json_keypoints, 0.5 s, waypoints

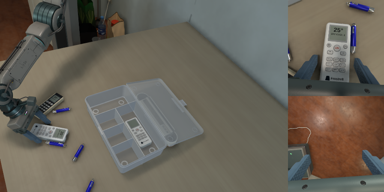R 527 -710 1084, 0 0 -100, 0 -100 0, 110. L 703 339 771, -7 54 -84, 99 14 0, 77. Camera 1099 731 1566, -67 -6 -74, -25 96 14
{"right": {"points": [527.0, -710.2, 1203.8, 526.8, -645.1, 1083.8, 526.8, -775.1, 1083.7]}, "left": {"points": [712.1, 274.0, 871.6, 751.3, 345.7, 771.2, 655.2, 332.5, 771.1]}}

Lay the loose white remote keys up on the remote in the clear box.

{"right": {"points": [526.5, -709.4, 1204.2, 526.4, -644.4, 1084.2, 526.3, -774.4, 1084.1]}, "left": {"points": [711.5, 274.2, 878.5, 733.3, 343.7, 778.1, 671.8, 335.3, 778.2]}}
